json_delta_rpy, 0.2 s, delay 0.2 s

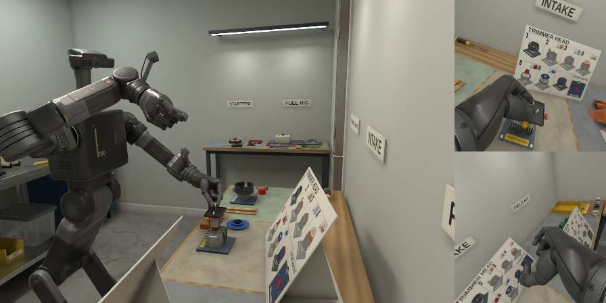R 539 -303 1340, 77 28 -57, 34 -94 0, 29, tips 16 16 107, 16 77 108, 6 44 74, -9 41 66, -22 39 59. L 539 -97 1033, 37 -70 -61, -88 -48 1, 0, tips 14 -38 124, 16 -54 126, 6 -44 65, -10 -42 58, -21 -41 52. Base. Camera 846 -1059 1420, -25 95 -20, 97 25 -3

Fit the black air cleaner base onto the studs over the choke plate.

{"left": {"grip": 0.04, "thumb": {"thumb_x": 0.0, "thumb_y": 4.7, "thumb_z": 0.0}, "index": {"index_x": -1.0, "index_y": -5.6, "index_z": -0.1}, "middle": {"middle_x": 0.0, "middle_y": 0.5, "middle_z": 1.5}, "ring": {"ring_x": 0.1, "ring_y": 0.6, "ring_z": 1.2}}}
